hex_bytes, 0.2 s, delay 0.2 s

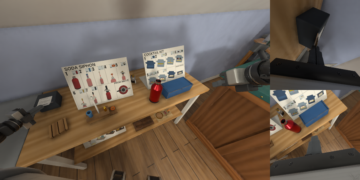R 351 260 287, -3 82 58, 100 1 4, 0. L -599 484 318, 12 26 96, -13 -95 28, 0. Base. Camera 569, 0 72 70, 100 0 0

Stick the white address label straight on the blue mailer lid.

800800800800800800FFF7E08537C1800800800FFF800800800
